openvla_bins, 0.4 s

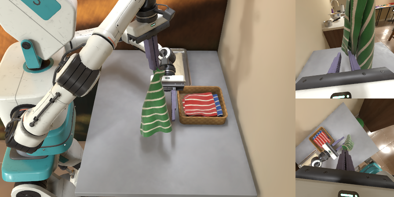R 21 -109 943, 14 75 65, -74 51 -43, 3. L 75 72 1080, 0 94 -34, -100 -1 0, 30. Base. Camera 938, 0 -73 -68

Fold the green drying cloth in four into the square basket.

128 128 128 128 128 128 5 128 131 127 128 128 128 60 128 128 128
